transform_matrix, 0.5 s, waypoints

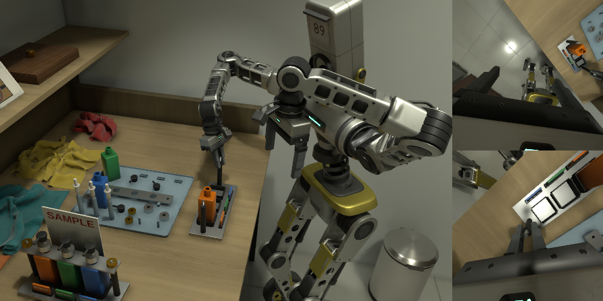R 325 -219 118, -13 23 -96, 87 49 0, 17. L 370 235 443, 0 0 -100, 0 -100 0, 110. Base. Camera 820 892 977, -35 -76 -55, -92 40 4
right matrix: -0.470 0.873 -0.129 0.325 0.843 0.488 0.229 -0.219 0.262 -0.001 -0.965 0.118; gripper: 0.017
left matrix: 1.000 0.000 0.001 0.370 0.000 -1.000 -0.001 0.235 0.001 0.001 -1.000 0.443; gripper: 0.110
base: 0.000 0.000 0.000

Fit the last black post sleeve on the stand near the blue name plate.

right matrix: -0.470 0.873 -0.129 0.325 0.843 0.487 0.228 -0.219 0.262 -0.002 -0.965 0.117; gripper: 0.028
